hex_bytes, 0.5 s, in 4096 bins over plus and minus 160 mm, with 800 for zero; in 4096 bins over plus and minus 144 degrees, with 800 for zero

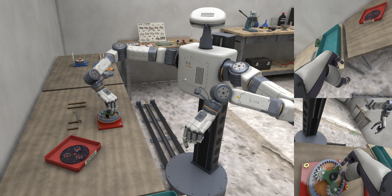R -206 618 1113, 0 100 0, 90 0 -43, 8, tips 15 31 125, 15 63 126, 7 44 74, -10 40 66, -21 39 59. L 179 542 714, 0 100 0, 84 0 54, 32, tips 15 -14 124, 15 -79 126, 6 -43 74, -9 -40 66, -21 -39 60. Base. Camera 705, 0 44 90, 100 1 0

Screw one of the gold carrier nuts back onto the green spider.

7FF80B7FD8007FE4B6EBD800800800800800800800800800800800800800800800800800800800800800AA6800800800800800800800800800800800800800800800800800800
